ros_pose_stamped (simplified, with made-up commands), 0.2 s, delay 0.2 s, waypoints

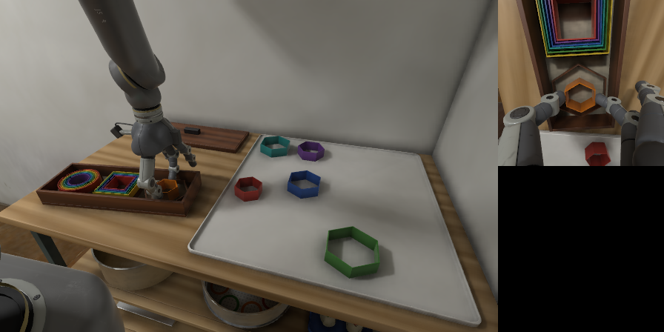R 522 76 49, 3 0 -100, 100 -1 3, 52, tips 0 -40 176, 30 102 173, 0 36 178, -30 104 172. Base. Camera 15 -272 458, 82 21 -53, 24 -97 -2
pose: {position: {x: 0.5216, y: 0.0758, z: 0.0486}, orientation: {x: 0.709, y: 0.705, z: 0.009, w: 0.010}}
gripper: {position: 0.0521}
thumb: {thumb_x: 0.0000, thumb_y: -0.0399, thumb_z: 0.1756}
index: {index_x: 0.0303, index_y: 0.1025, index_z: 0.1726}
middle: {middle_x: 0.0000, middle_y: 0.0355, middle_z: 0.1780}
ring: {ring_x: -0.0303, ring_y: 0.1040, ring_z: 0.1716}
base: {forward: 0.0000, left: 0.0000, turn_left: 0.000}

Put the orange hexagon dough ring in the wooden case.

pose: {position: {x: 0.5215, y: 0.0760, z: 0.0485}, orientation: {x: 0.709, y: 0.705, z: 0.009, w: 0.010}}
gripper: {position: 0.0606}
thumb: {thumb_x: 0.0000, thumb_y: -0.0433, thumb_z: 0.1758}
index: {index_x: 0.0303, index_y: 0.1140, index_z: 0.1651}
middle: {middle_x: 0.0000, middle_y: 0.0411, middle_z: 0.1783}
ring: {ring_x: -0.0303, ring_y: 0.1145, ring_z: 0.1646}
base: {forward: -0.0001, left: 0.0000, turn_left: 0.000}
